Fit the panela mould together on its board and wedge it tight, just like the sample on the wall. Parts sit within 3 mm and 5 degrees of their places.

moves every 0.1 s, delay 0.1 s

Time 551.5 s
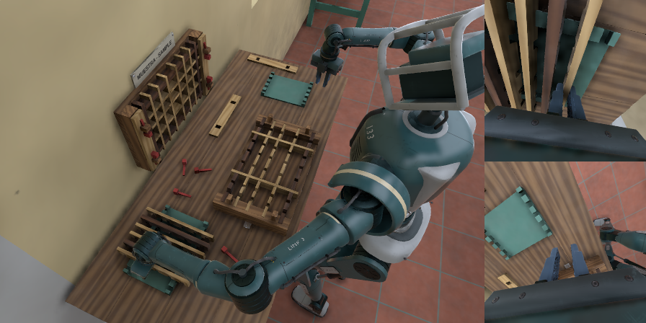C554 R583720506500600501580500440022e659668504 L431749333476596511459500409009e507670295

L508444506500508500500
L520453515500519500500
L532469524500531500500
L539485529500538499500
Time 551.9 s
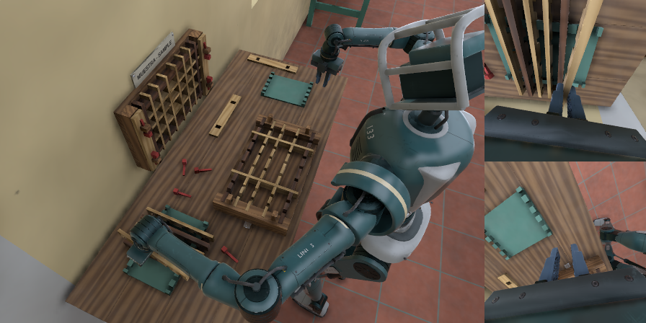C554 R583720506500600501580500440022e659668504 L437729337478596515442500418009e511665289

L541495531500540499500
L542500531500541499500
L543501530500541499500
L542500529501540499500
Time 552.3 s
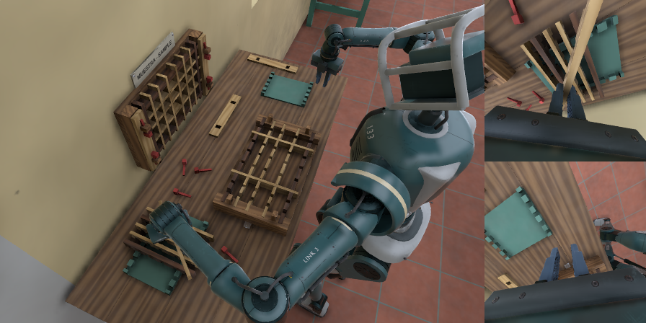C554 R583720506500600501580500440022e659668504 L454726349490597524407499463009e514665285

L542501529501540500500
L542501529500540500500
L542500529500540500500e491499509
L542499528500539499500e488498512
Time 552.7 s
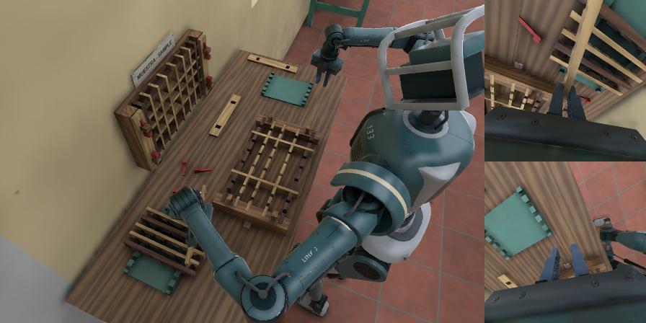C554 R583720506500600501580500440022e659668504 L472727361504597525402499520009e514665286

L541499527500539499500
L541500527500540500500
L541500527500540500500
L541500527500540500500
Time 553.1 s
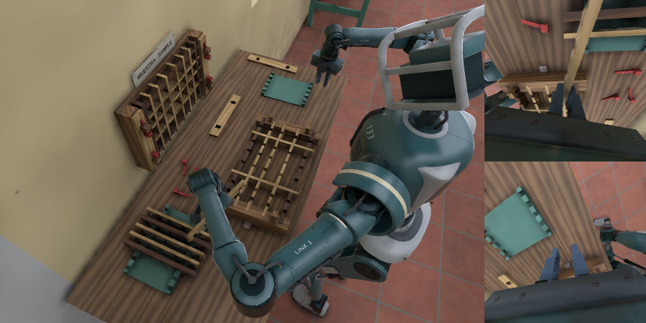C554 R583720506500600501580500440022e659668504 L489726372517597519429499570009e509665291

L541500526500540499500
L540500525500539499500
L540500525500539500500e482499538
L539500526500540500500
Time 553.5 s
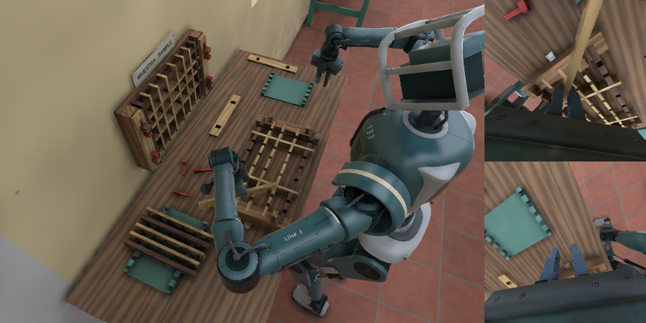C554 R583720506500600501580500440022e659668504 L506727383525597506478500598009e502667303

L538502525500539500500
L532512522500533499500
L526523517500526500500
L515529510501515500500
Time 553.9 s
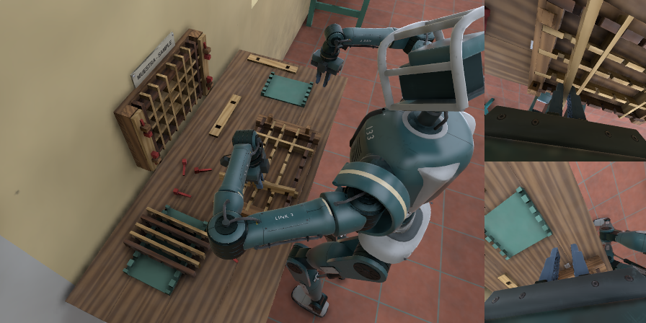C554 R583720506500600501580500440022e659668504 L521730392524597492530501595009e495667321

L506530504501506500500
L501519501
L500507500
hold
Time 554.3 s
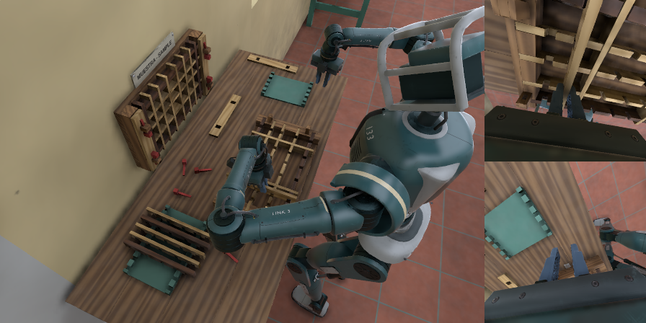C554 R583720506500600501580500440022e659668504 L523740394523597491539500592009e495673327

hold
L500502500
L499505500
L500508500
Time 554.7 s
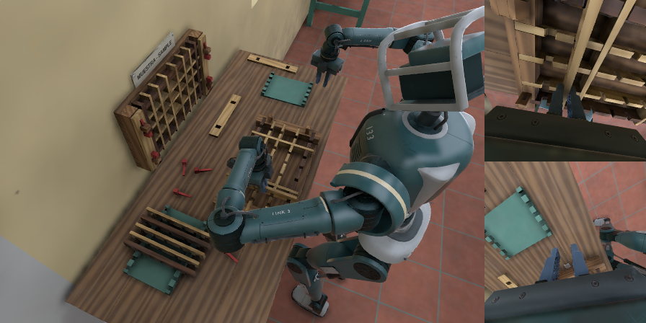C554 R583720506500600501580500440022e659668504 L523740394523597491539500592009e495673327

L500509500
L500509500
L500509500
L499508501
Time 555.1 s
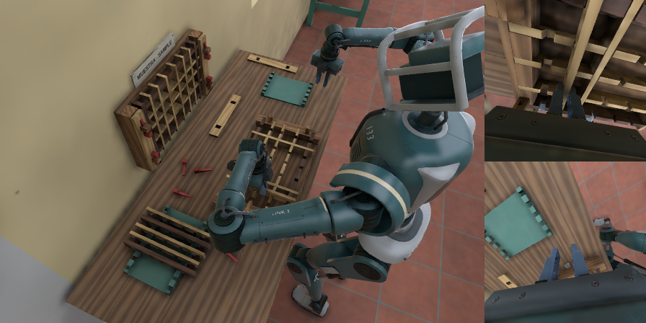C554 R583720506500600501580500440022e659668504 L523744394523597491539500592009e495675327

L499506501
L500504500
L501504499
L501506499
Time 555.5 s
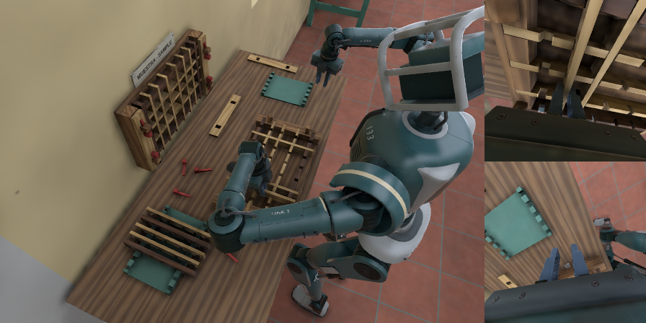C554 R583720506500600501580500440022e659668504 L523746394523597491539500592009e495676328

L500508500
L500509500
L500508500
L500505500
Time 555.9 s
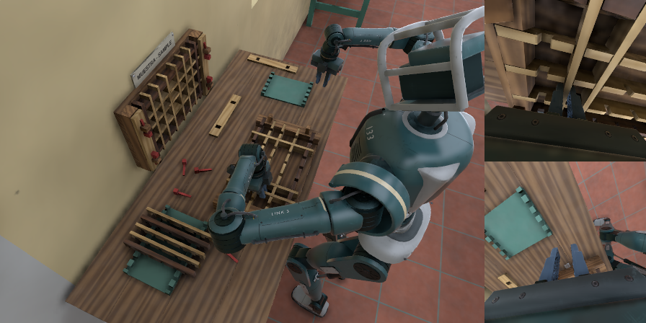C554 R583720506500600501580500440022e659668504 L523750394523597491538500592009e495677328

hold
hold
L500501500500500500510
L500501500500500500509
hold
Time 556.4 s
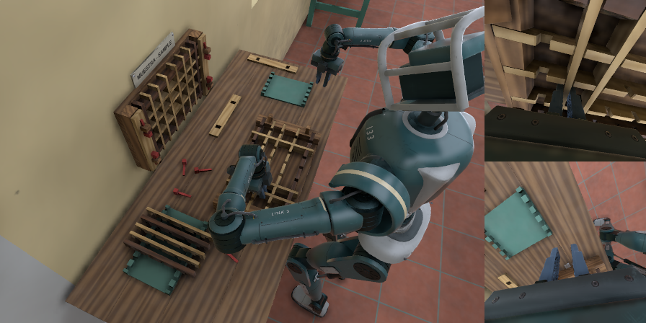C554 R583720506500600501580500440022e659668504 L523750394523597491538500592010e495678328

hold
hold
hold
L500485500
L498469499500498500500
